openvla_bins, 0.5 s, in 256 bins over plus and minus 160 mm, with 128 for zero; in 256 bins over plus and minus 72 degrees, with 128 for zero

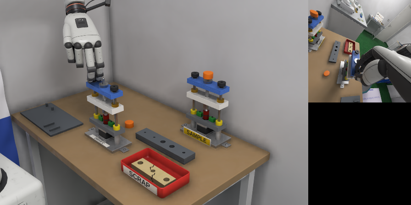R -196 -90 1221, 2 91 42, 33 39 -86, 13, tips 22 49 176, 34 85 178, 8 83 178, -14 61 79, -31 60 72. Base. Camera 651, -1 -91 -42

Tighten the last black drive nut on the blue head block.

130 128 127 129 221 171 1 129 130 127 128 126 127 128 127 128 128 128 128 128 128 128 128 128 128
